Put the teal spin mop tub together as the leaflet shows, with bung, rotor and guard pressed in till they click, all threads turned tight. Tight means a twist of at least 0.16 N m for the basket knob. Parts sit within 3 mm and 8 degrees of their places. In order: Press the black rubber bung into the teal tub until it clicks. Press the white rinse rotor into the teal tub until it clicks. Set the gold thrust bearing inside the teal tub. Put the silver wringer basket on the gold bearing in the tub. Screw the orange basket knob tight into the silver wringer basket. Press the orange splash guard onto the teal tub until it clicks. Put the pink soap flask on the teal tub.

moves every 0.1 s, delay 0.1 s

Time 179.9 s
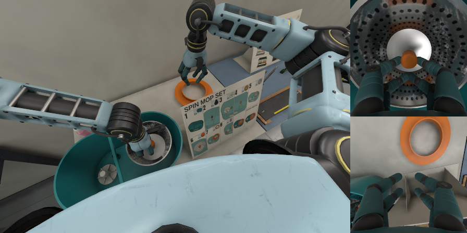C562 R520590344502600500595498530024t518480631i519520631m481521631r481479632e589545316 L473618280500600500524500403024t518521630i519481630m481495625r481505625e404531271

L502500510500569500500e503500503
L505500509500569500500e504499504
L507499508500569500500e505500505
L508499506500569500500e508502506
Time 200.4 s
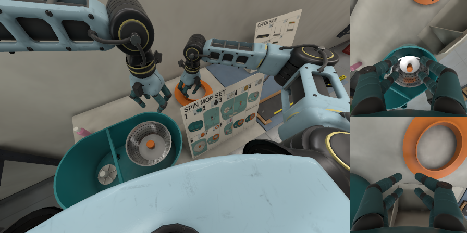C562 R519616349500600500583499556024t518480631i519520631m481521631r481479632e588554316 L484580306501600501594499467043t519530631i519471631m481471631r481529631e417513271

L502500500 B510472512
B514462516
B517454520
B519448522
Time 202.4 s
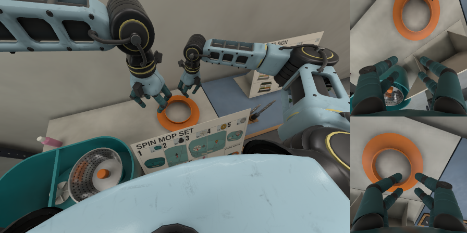C563 R519616349500600500583500556024t518480631i519520631m481521631r481479632e588554316 L484580305501600501594500467043t519530631i519471631m481471631r481529631e416513271

R499505499500498500500 L500507501500496500500t500496500i500504500m500504500r500495500
R500514501500496500500 L502516504500490500500
R500528504500491500500 L505532510500481500500i500504500
R501540506500487500500 L508545514500474500500t500496500i500504500m500504500r500495500
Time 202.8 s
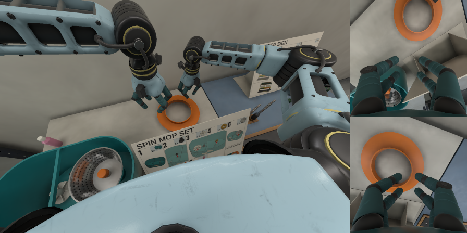C562 R519619349500600500581500558024t518480631i519520631m481521631r481479632e588555317 L485584307501600500597500474037t519527631i519473631m481474631r481525631e417514272

R500544507500486500500 L509555517500468500500t500496500i500504500m500504500
R501542506500487500500 L510560518500465500500t500496500i500504500m500504500
R500532504501490500500 L510561519501464500500i500505499m500505499r500494499e527523520
R500521502501493500500 L510562519501463500500t500487496i500521493m500520493r500479492e529525519
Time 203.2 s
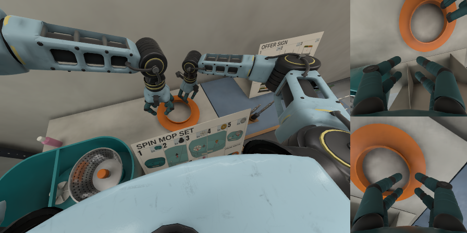C563 R519634351501600499571500570024t518480631i519520631m481521631r481479632e585560317 L488603313500600499599500511029t519522631i519478631m481478631r481522631e424520278

R500510500 L510562519501463500500t500496499i500507498m500507498r500493498
R500504499 L510561519502464500500t500488496i500518493m500518493r500483493
L509556518502467500500t500506503i500490504m500490504r500511504
L508549515502471499500
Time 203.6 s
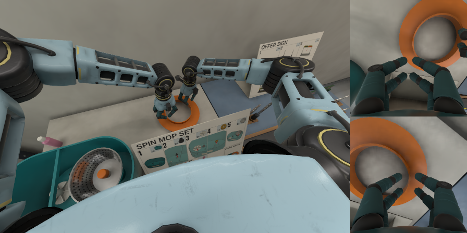C563 R519638352501600500568500573024t518480631i519520631m481521631r481479632e584563317 L492625320499600499585501552005t519513628i519492626m481492626r481507626e434530285

L506537511502477499500
L504525507502484499500i500493502
L502513503t500501500e504513502
Le500508501
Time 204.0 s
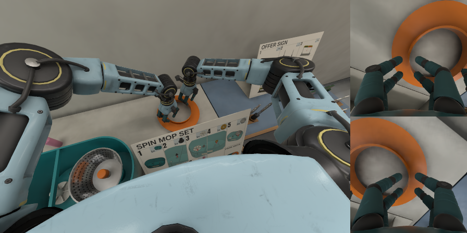C563 R519638352501600500568500573024t518480631i519520631m481521631r481479632e584563317 L494637324500600500569500572025t519521631i519480631m481480631r481520631e441539287

L500501500500499500500r500501500
hold
hold
hold
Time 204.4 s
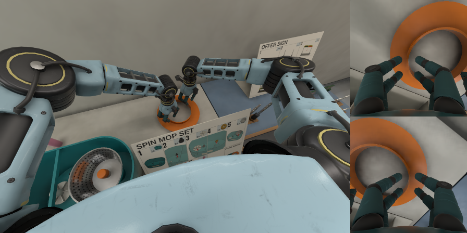C563 R519638352501600500568500573024t518480631i519520631m481521631r481479632e584563317 L494638325500600500568500574025t519521631i519479631m481479631r481521631e441541288

R499505499500499501500 L499505498
R499510499 L498511498e498513501
R500516499 L499517498e497520501
R500519500 L499519498e498521501
R500516499 L499516499e499517501
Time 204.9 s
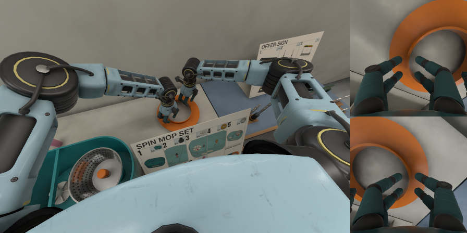C563 R519641352500600500567500574024t518480631i519520631m481521631r481479632e584564317 L494641324500600500568500573025t519521631i519479631m481479631r481521631e440544288

R500512499e497503500 L499512499e499514500
Le499510500
hold
hold
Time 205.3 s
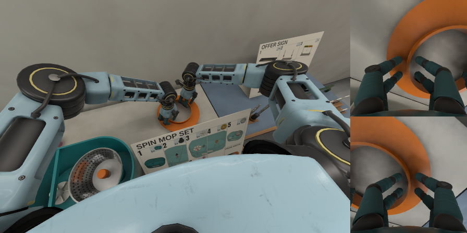C563 R520646352500600500567500574024t518480631i519520631m481521631r481479632e583565317 L494646324500600500568501573025t519521631i519479631m481479631r481521631e440550288

hold
Rt500505500i500495500m500494500r500506500 Lt500495500i500505500m500505500r500495500
hold
Rr500506499 Lt500495500i500505500m500505500r500495500
Rt500505500i500495500m500494499r500506499 Lt500495500i500505500m500505500r500495500
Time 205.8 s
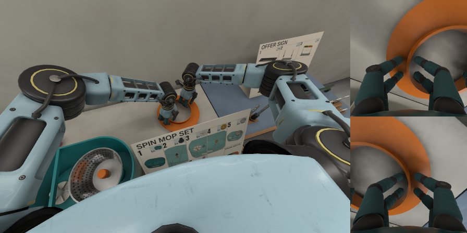C563 R519646352500600500567500574018t518483631i519517631m481517631r481483632e583565317 L494646324500600500568500573019t519517631i519482631m481482631r481518631e440550288

Rt500505500i500495500m500494500r500506500 Lt500495500i500505500m500505500r500495500
Rr500505500 Lt500495500i500505500m500505500r500495500
Rt500505500i500495500m500495500r500505500 Lt500495500i500505500m500505500r500495500
Rt500505500i500495500m500495500r500505500 Lt500495500i500505500m500505500r500495500
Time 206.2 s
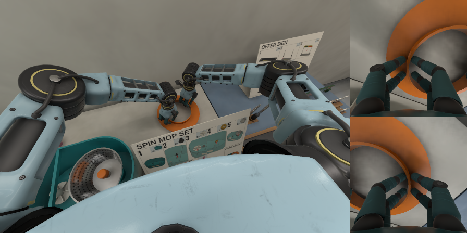C563 R519646352500600500567500574007t518488631i519512631m481511631r481489631e583565317 L494646324500600500568500573008t519512631i519487631m481487631r481513631e440550288

Rt500505500i500495500m500495500r500505500 Lt500495500i500505500m500505500r500495500
Rt500499500i500495500m500499500r500500499 Lt500500499i500505500m500505500r500495500
Rt500503499i500497499m500495498r500505498 Lt500498499i500502499m500502499r500498499
Rt500509496i500489495m500487494r500513494 Lt500492496i500510495m500510495r500491495
Rt500515493i500482490m500480489r500521489 Lt500486494i500517491m500517491r500483491
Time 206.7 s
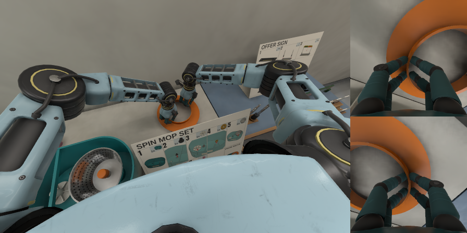C563 R519646352500600500567500574001t518491631i519508631m481508632r481491631e583565317 L494646324500600500568500573002t519509631i519492632m481491632r481509632e440550288

Rt500516492i500479488m500477487r500523487 Lt500484492i500522488m500522488r500478488
Li500521488m500521488
Rt501514493r500522488
Lr500480489
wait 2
R500491497500502500500 L498492498501501500500
R500482494500504500500 L497482497501503500500
R501465489500507500500 L494466496500507500500
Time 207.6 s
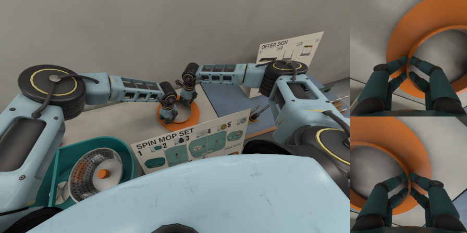C563 R519645352500600500568500574000t518493631i519507631m481507631r481493631e583565316 L494645324500600500568500573000t519507631i519493631m481493631r481507630e440550288

R502452485500510500500 L493452495500510500500
R503442482500512499500 L492441495500512500500
R502437481500513499500 L491437494500513500500
R502435480499514499500 L491436494499514500500
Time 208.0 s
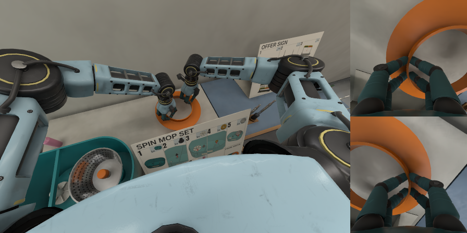C563 R520631348499600501575500566000t519493631i519507631m481507631r481493631e588560315 L492631323500600501575499566000t519507631i519493631m481493631r481507630e434540287

R502435480499514499500 L491435495499514500500
R502435481499514500500 L492435496499514500500
R501435480499514500500 L492435496499514500500
R501435480499514499500 L493435495499514500500e489473486
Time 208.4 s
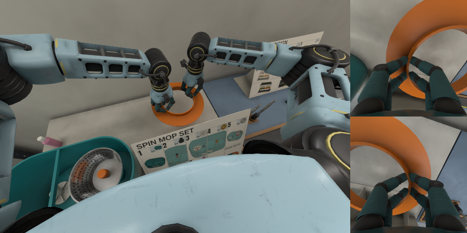C563 R521609342500600501585500553000t519493631i519507631m481507631r481493631e593552314 L489609322500600501585499552000t519507631i519493631m481493631r481507630e427529283

R501435479499514499500 L493436495499514500500
R500440481499513499500e498475500 L493440495499513500500
R500447483499511499500e498478500 L494447496500511500500
R500460487499509499500 L496460497500508500500
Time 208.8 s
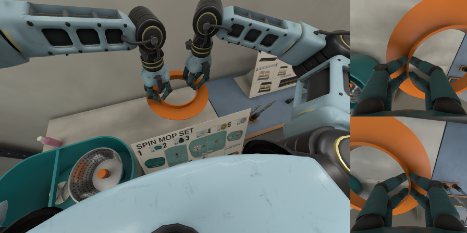C563 R522587335500600501592500538000t519493631i519507631m481507631r481493631e594545313 L487587321500600501593500537000t519507631i519493631m481493631r481507630e424520278

R500472490499506500500 L497473498499506500500
L498485498
R499493497
L499498498500500500500
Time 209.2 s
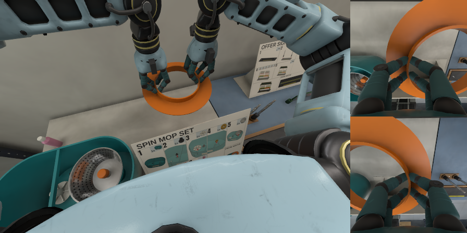C562 R522576332500600500595500531000t519493631i519507631m481507631r481493631e593540313 L486576321500600500595500530000t519507631i519493631m481493631r481507630e423516276

hold
hold
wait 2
B499501503
B496503511
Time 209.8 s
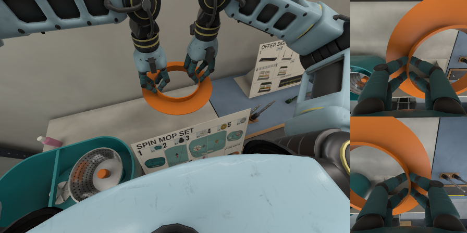C563 R522575332500600500595500531000t519493631i519507631m481507631r481493631e593540313 L486576320500600500595500530000t519507631i519493631m481493631r481507630e423516276

B491506523
B486510535
L497498496 B482513546
B478515556
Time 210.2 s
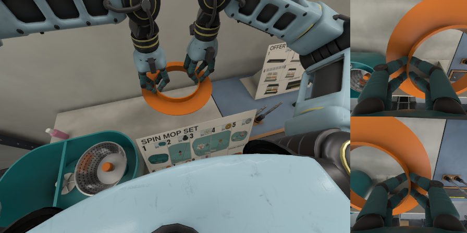C563 R521575331500600500595500531000t519493631i519507631m481507631r481493631e592540312 L485576320500600500595500530000t519507631i519493631m481493631r481507630e422516275

B475517564
B473519569
B471520573
B470520576
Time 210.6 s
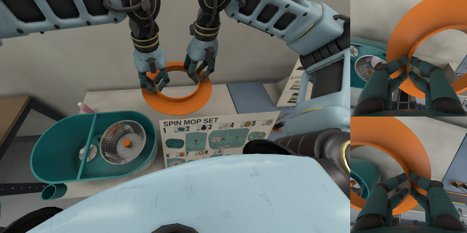C563 R522575332500600500595500531000t519493631i519507631m481507631r481493631e593540313 L486575320500600500595500530000t519507631i519493631m481493631r481507630e423516275

B471519576
Lt500486494r500480488 B472519573
B473518568
B475517562
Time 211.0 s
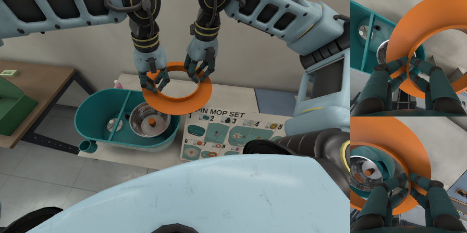C562 R522575332500600500595500530000t519493631i519507631m481507631r481493631e594540313 L486575320501600500595499530000t519507631i519493631m481493631r481507630e424516276

B479515555
B483512545
B487509534
B491506523
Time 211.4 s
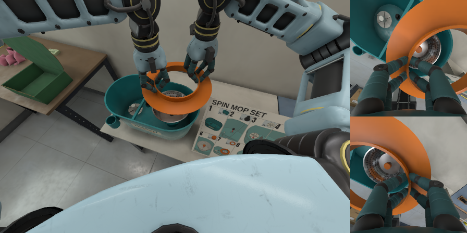C562 R522575332500600500595500530000t519493631i519507631m481507631r481493631e594540314 L486575321501600500595499530000t518507631i519493631m481493631r481507630e424516277

B496503511
hold
Rt500514493i501479488r501521489
hold
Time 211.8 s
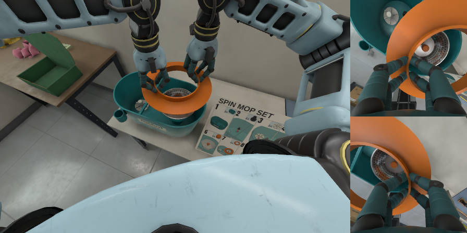C562 R522575332500600500595500530000t519493631i519507631m481507631r481493631e593540314 L486576321501600500595499530000t518507631i519493631m481493631r481507630e423516276

hold
hold
hold
hold
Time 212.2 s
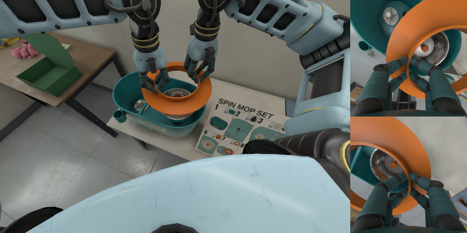C563 R522575332500600500595500530000t518493631i519507631m481507631r481493631e593540313 L486576320500600500595500530000t518507631i519493631m481493631r481507630e423516276

hold
R500505499 L500505499
R500512498 L500513498
R501526498 L500526499
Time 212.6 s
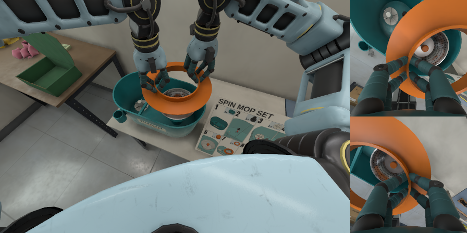C563 R522576332500600500595500530000t518493631i519507631m481507631r481493631e593540313 L486576320500600500595500530000t518507631i519493631m481493631r481507630e423516276

R501536499 L501536500
R502541500 L501540500
R502538500 L501538500
R501529499 L501529499
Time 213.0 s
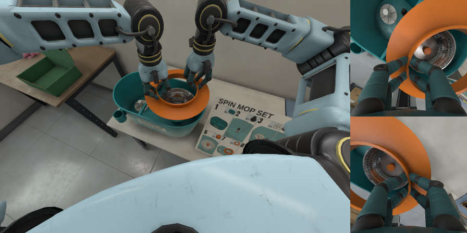C563 R522587332500600500595500530000t518493631i519507631m481507631r481493631e595545313 L486587321500600500596500530000t518507631i519493631m481493631r481507630e423521278

R500519498 L500519499501501500500
R500510498501501500500 L499510498
hold
hold
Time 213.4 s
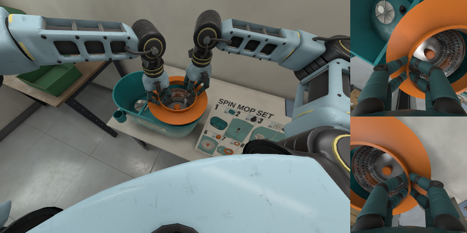C563 R523595332500600500595500530000t518493631i519507631m481507631r481493631e596548312 L487595321500600500596500529000t518507631i519493631m481493631r481507630e423524280

hold
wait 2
R500502499 L499503498
R499506498 L499506498
R500508498 L499508498
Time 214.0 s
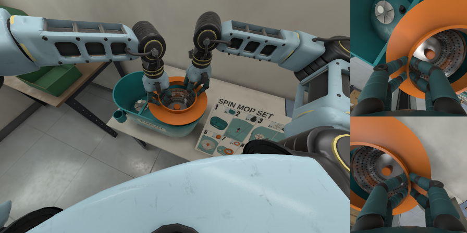C563 R523596332500600500595500530000t518493631i519507631m481507631r481493631e596548312 L487596321500600501596500529000t518507631i519493631m481493631r481507630e423524280

R500507499 L499508499
R500508499 L500509499
R499509499 L499510498
R499509498 L499509498
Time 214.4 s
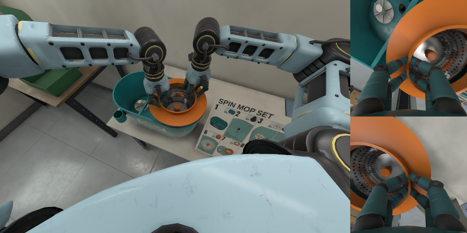C563 R523599332500600500596500530000t518493631i519507631m481507631r481493631e596549312 L487599321500600500596500529000t518507631i519493631m481493631r481507630e424526281

R499507498 L499507498
R500505498 L499505499
R500504499 L500505499
R500505499 L500506499
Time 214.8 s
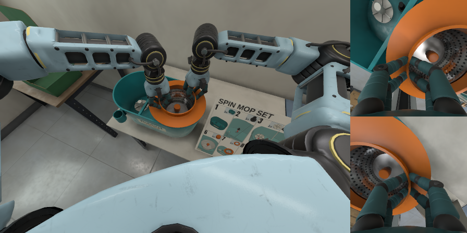C563 R523602332500600500596500530000t518493631i519507631m481507631r481493631e596550312 L487602321500600501596500529000t518507631i519493631m481493631r481507630e424527281

R500506499 L499507499t501486493i499521487m499521488r499480489
R500507499 L499507499
hold
hold
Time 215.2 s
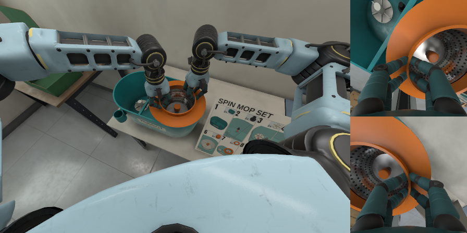C562 R523602333500600501596500530000t518493631i519507631m481507631r481493631e596551313 L487602322500600501596499529000t519507631i519493630m481493630r481507630e424528282

R499501499 L499502499
R500498500 L499498499
R500497500 L499497499
hold
hold
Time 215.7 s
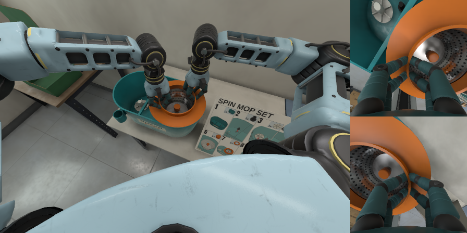C562 R523602332500600500595500530000t518493631i519506631m481507631r481493631e596550312 L487602321500600500596500529000t519507631i519493630m481493630r481507630e424527281

hold
Rt500510495i500484491m500483491r500516492 L499498498t500490495i499516492m499516492r499484492
Rt500503499i500494498m500494498r500506498 Lt500496499i500506498m500505498r500495498
R499498498t500499500i500501500m500501500r500499500 Lt500501500i500499500m500499500r500501500
Rt500497500i500503500m500503500r500497500 Lt500503500i500497500m500497500r500503500
Rt500495499i500505499m500505499r500495499 Lt500505499i500495499m500495499r500505499
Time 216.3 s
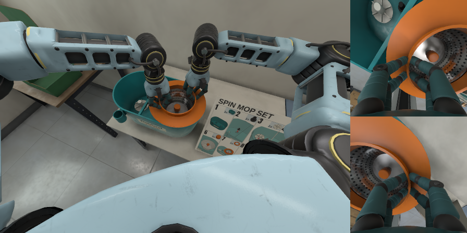C563 R523602332500600500596500530001t518491631i519508631m481509632r481491632e596550312 L487602321500600500596500529001t519509631i519492631m481492631r481509631e424527281

Rt500489499i500512499m500511499r500488499 Lt500511500i500489500m500489500r500511500
Rt500491500i500511500r500490500 Lt500510500m500491500
Rt500495501i500507501m500507500r500493500 Lt500506500i500493500r500506500
Rr500498500 Li500497500r500502500
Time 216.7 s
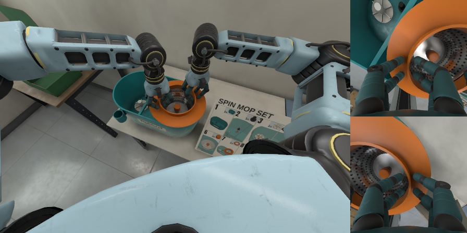C562 R523601332500600500596500530020t518481630i519518631m481518631r481482631e596550312 L487602321500600501596500529021t519519631i519482631m481483631r481518631e424527281

hold
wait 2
R500492499500501500500t501488500i500511500m500512500r500489500 L499492499
R501485502500503500500t501485500i500515500m500515500r500485500 L497484499
R503478510500505500500 L485477502e490489492
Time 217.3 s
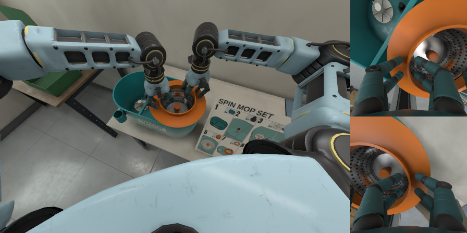C563 R523600332500600500596500529030t518476632i519523632m481523631r481477631e596550312 L487600321500600501596500529022t519519631i519481631m481481631r481519631e424527281

R505475519500507500500 L470475506
R507480530500509500500 L453479510
R510487539500510500500e495493503 L441485513
R511497542500510499500 L434491515
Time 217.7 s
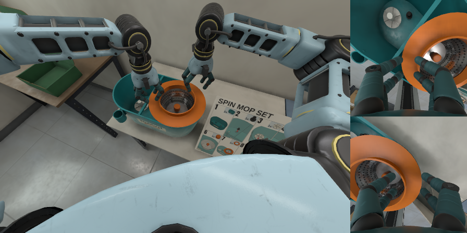C562 R525593340499600500598501520051t519467631i519533631m481534631r481466631e596548312 L475593324501600501596499529022t519519631i519481631m481481631r481519631e417523277

R511504540501509499500 L432495515
R509509529501507499500 L432498515
R506510518501505500500 L432499515
L432500515
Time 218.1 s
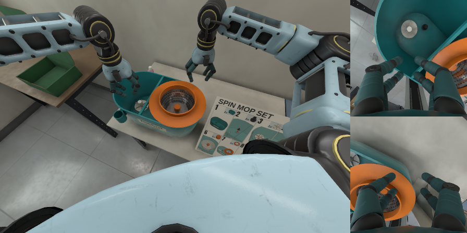C563 R529595353500600499599500510051t519466631i519534631m481534631r481466631e594547313 L452591329501600501596499529022t519519631i519481631m481481631r481519631e405525270

R500503502 L433500514
L437500513
L444500512e491505492
R500500499 L457500509
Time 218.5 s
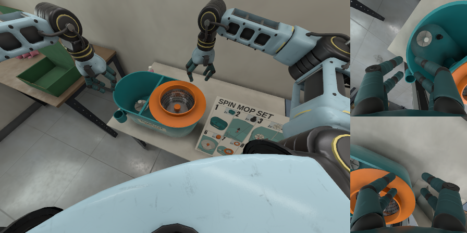C562 R529596355500600500600500509051t519466631i519534631m481534631r481466631e594548314 L430591334501600500596499529022t519519631i519481631m481481631r481519631e398529265

L472499506
L485499503
hold
hold
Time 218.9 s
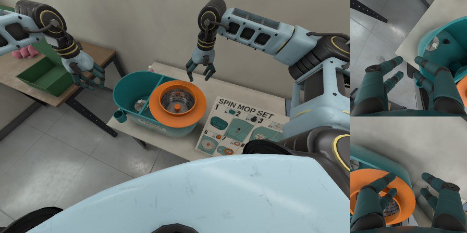C563 R529596355500600500600500509051t519466631i519534631m481534631r481466631e594548314 L420591337501600500596499529022t519519631i519481631m481481631r481519631e396529263

hold
hold
B503500504
B511501514
B521502529
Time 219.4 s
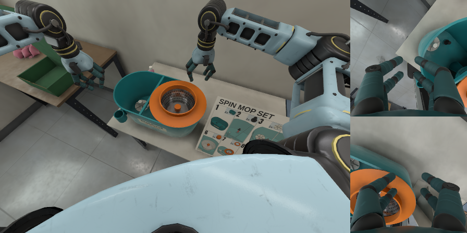C562 R529596355500600500600500509051t519466631i519534631m481534631r481466631e594548314 L420591337500600501596500529022t519519631i519481631m481481631r481519631e396529264

B532503543
B540503553
B544504559
B544505561
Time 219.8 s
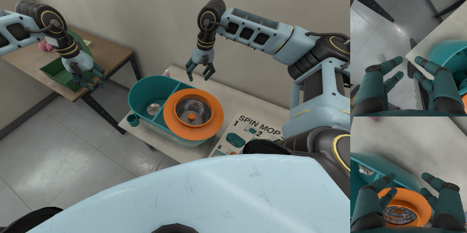C562 R529596355500600500600500509051t519466631i519534631m481534631r481466631e596548310 L420591337500600500596500529022t519519631i519481631m481481631r481519631e398529264

B542504558
B537503550
B529503539
B519502526
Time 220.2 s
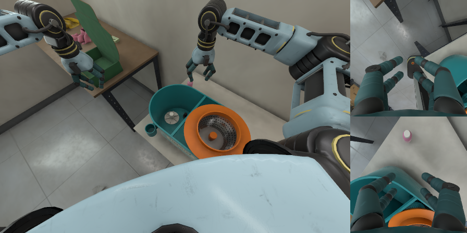C563 R529596354500600500600500509051t519466631i519534631m481534631r481466631e596548310 L420591336500600500596500529022t519519631i519481631m481481631r481519631e398529262

hold
hold
hold
hold
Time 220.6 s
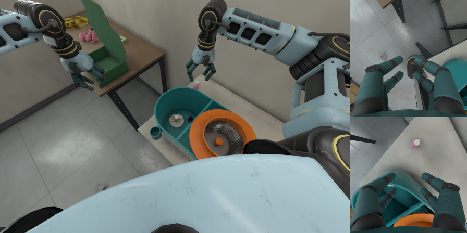C563 R529595354500600500600500509051t519466631i519534631m481534631r481466631e594548313 L420591336500600501596500529022t519519631i519481631m481481631r481519631e396529263

hold
hold
hold
hold
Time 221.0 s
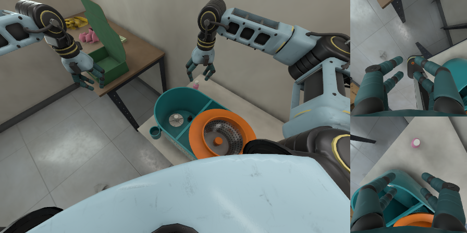C563 R529596355500600500600500509051t519466631i519534631m481534631r481466631e594548313 L420591337500600500596500529022t519519631i519481631m481481631r481519631e397529263

hold
hold
hold
hold
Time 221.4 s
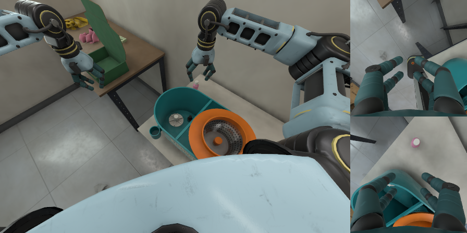C562 R529596355500600500600500509051t519466631i519534631m481534631r481466631e593548314 L420591337500600501596500529022t519519631i519481631m481481631r481519631e396529263

R501504502500501500500
R502510507500503500500
R504522515500507500500
R506532523500510500500
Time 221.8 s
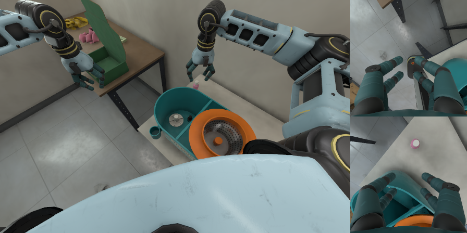C562 R529598356500600500600500507051t519466631i519534631m481534631r481466631e593548314 L420591337500600501596500529022t519519631i519481631m481481631r481519631e396529263

R507540529501512500500
R508543531501513500500
R508540529501512500500
R507535524501511500500
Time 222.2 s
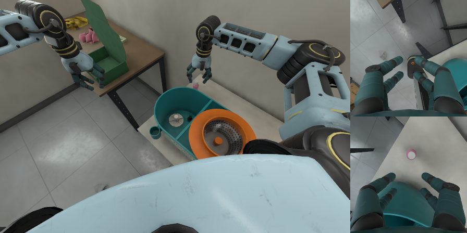C563 R531612366500600499600500492051t519466631i519534631m481534631r481466631e590553316 L420591337500600501596500529022t519519631i519481631m481481631r481519631e396529263

R506525518501508500500
R504517511502505500500
R502508506502503500500
hold
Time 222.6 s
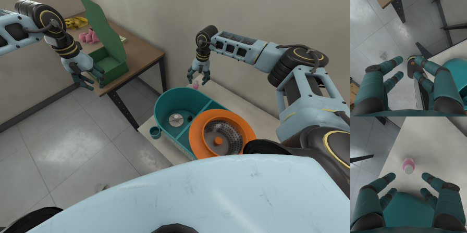C563 R533620373500600499599500484051t519466631i519534631m481534631r481466631e586557317 L420591337500600501596500529022t519519631i519481631m481481631r481519631e396529263

hold
hold
R500506499
R500513499
R500522499
